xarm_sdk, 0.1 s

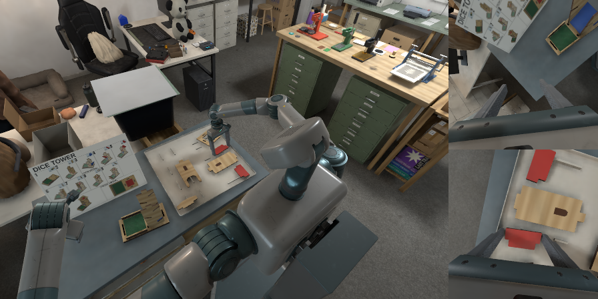R 660 -225 21, -20 -2 -98, -7 100 0, 106. L 467 591 301, 37 22 -90, -58 -70 -41, 90. Base. Camera -95 356 1087, 52 -42 -75, -61 -79 2
right.set_servo_cartesian([660.1, -225.1, 21.4, -179.8, -11.5, -176.3])
right.set_gripper_position(702)
left.set_servo_cartesian([467.0, 591.1, 300.8, -155.4, -7.3, -43.2])
left.set_gripper_position(596)
base.move(0.0, 0.0, 0.0)

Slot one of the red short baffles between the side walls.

right.set_servo_cartesian([660.5, -225.2, 21.5, -179.9, -11.5, -176.2])
right.set_gripper_position(436)
left.set_servo_cartesian([466.9, 591.0, 300.8, -155.4, -7.3, -43.2])
base.move(0.0, 0.1, 0.0)
